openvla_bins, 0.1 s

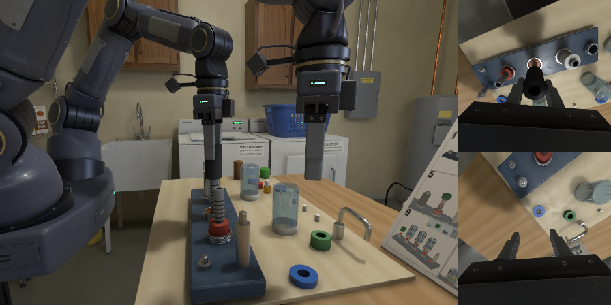R 120 18 338, 0 98 17, 36 -16 92, 57. L -35 -1 525, 1 99 17, 22 -17 96, 38. Base. Camera 280, 0 -99 -17

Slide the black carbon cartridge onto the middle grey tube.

128 128 128 128 128 128 131 128 138 130 128 128 128 0 128 128 128
